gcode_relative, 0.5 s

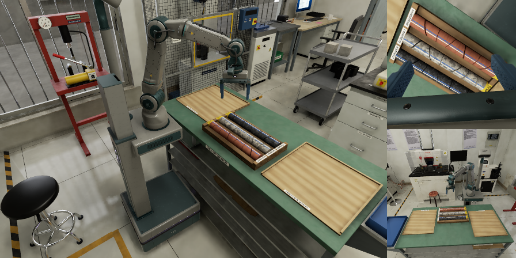R 344 -350 350, -2 -14 -99, -65 76 -9, 110. Base. Camera -337 -1059 886, 42 68 -60, 84 -54 -1

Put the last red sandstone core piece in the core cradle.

G91 G1 X-12.2 Y30.7 Z103.7 A-2.0 B-1.4 C-10.4 S109.6
